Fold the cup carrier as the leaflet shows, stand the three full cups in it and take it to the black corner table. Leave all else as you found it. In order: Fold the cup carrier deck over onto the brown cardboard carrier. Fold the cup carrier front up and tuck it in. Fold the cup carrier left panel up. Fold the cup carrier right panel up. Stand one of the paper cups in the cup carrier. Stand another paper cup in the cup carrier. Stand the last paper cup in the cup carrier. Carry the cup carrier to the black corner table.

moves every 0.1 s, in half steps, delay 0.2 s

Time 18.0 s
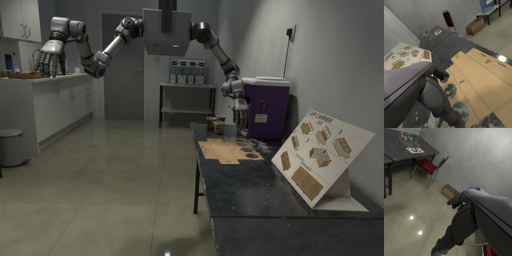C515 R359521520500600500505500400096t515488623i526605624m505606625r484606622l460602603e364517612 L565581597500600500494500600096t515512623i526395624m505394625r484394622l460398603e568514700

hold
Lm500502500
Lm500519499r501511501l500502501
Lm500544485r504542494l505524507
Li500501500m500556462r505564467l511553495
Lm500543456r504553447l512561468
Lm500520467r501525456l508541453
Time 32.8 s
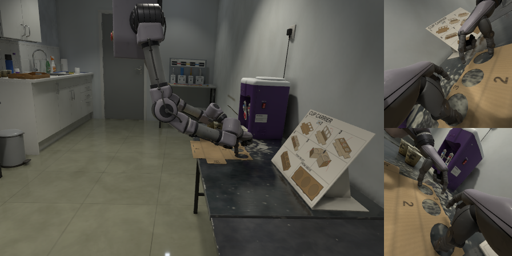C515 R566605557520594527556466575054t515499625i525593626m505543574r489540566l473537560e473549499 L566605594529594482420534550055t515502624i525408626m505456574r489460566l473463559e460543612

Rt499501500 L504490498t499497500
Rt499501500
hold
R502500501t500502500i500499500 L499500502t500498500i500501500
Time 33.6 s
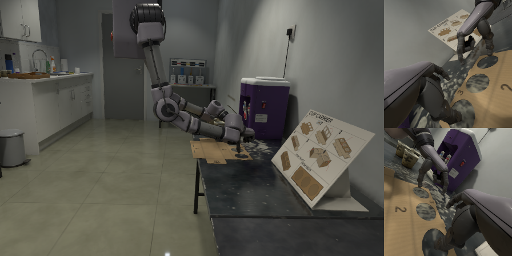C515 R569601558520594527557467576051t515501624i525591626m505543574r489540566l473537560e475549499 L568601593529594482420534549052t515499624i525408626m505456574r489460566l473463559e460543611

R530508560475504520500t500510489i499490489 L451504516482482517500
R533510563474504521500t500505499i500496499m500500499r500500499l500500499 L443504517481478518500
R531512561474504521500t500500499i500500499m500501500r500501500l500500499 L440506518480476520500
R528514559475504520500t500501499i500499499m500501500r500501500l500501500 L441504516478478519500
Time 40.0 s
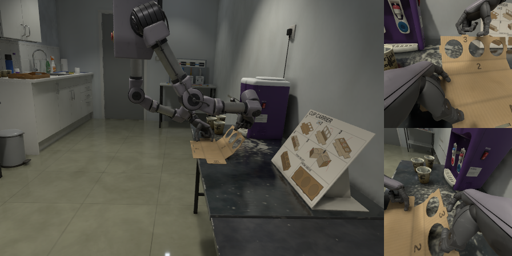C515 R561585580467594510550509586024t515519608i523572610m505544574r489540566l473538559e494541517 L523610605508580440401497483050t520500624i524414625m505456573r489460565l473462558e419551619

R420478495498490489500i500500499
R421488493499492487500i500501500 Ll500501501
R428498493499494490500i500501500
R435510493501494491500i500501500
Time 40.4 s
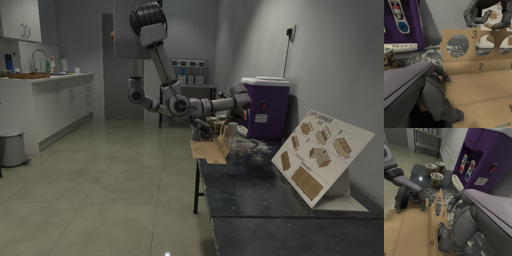C515 R546579579474596507544506589024t515519608i523572610m505544574r489540566l473538559e479547516 L523610605508580440401497483050t520499624i524413625m505456573r489460565l473462558e419551619

R448522495500494493500i500501500
R462530496502496494500
R468532498504496498500i500501500
R478524497503496499500
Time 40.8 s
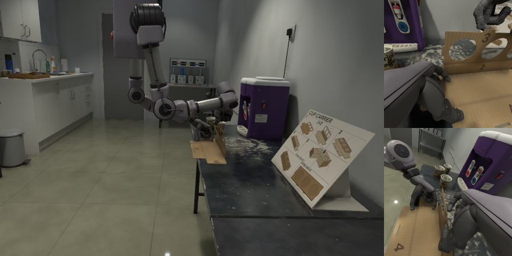C515 R535581578480598507541502591025t515519608i523574610m505544574r489540566l473538559e466550515 L523610605508580440401497483050t520500624i524413625m505456573r489460565l473463559e419551619

R489512498
R497504498500498500500
R497504498
hold
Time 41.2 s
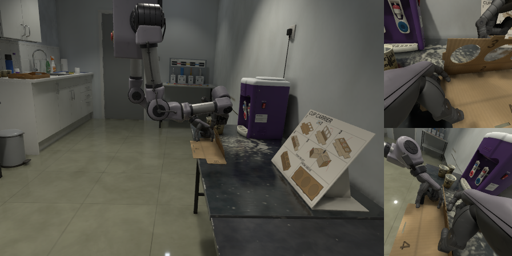C515 R531585578481598508540500592026t516518608i523574609m505544574r489540566l473538559e464550514 L523610605508580440401497483050t520499624i524413625m505456573r489460565l473463559e419551619

R493502496t499497500i500503500
R489502491t499493505i500508506
R482502488t499487510i501511510
R476504486t499483514i501517514
R472508488t500483511i501511512
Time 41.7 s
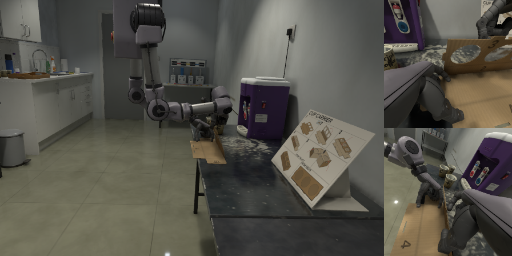C515 R530585577481598508539500592032t516514611i524579612m505544574r489540566l473538559e462551513 L523610605508580440401497483050t520500624i524413625m505456573r489460565l473463559e419551619

R472510488497500501500i500507507
R472510491494500501500t501493502i500504503
R474512492494500501500t500493500i500506500
R476514493493500500500t500493499i501506499
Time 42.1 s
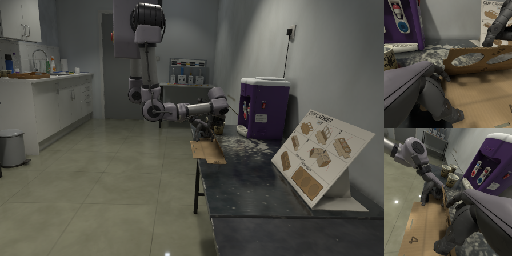C515 R526586575481598508540500592058t515496624i525595626m505544574r489540566l473538559e458551512 L523610605508580440401497483050t520499624i524413625m505456573r489460565l473463559e419551619

R477518492492498497500
R481518492492498497500
R484520492491496496500i500502499
R487520494490492493500
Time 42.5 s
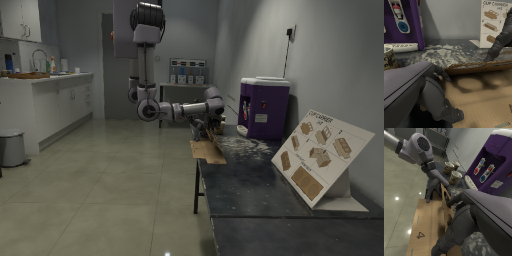C515 R522588573482598504540504592068t515489623i525601626m505544574r489540566l473538559e453551512 L523610605508580440401497483050t520499624i524413625m505456573r489460565l473463559e419551619

R490522493490488493500i500498500
R497518493487482494500t499499500i500496501
R503516492486474493500t497500500i499494502
R508512491487468494500t495501500i499491503
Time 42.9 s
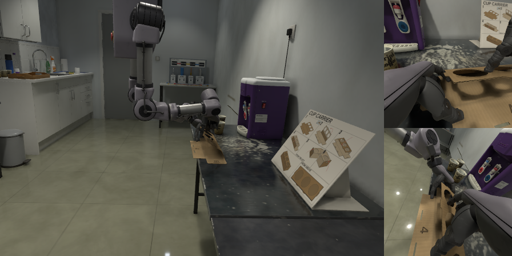C515 R520592572486599497535508593072t518488623i526605624m505544574r489540566l473538559e450551514 L523610605508580440401497483049t520499624i524413625m505456573r489460565l473463559e419551619

R511508491489464495500t493503501i499490503
R511506491491464496500t499501500i499489503
R511506491493464496500i499487503
R509508489498464496500i498485504
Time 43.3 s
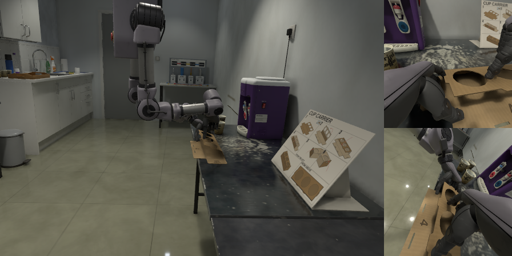C515 R522593571493599488514513598072t514488623i526606624m505544574r489540566l473538559e456550516 L523610605508580440401497483049t520499624i524413625m505456573r489460565l473463559e419551619

R509508489502464497500t501500500i498484504
R506508487504470498500
R500506488501482498500
hold
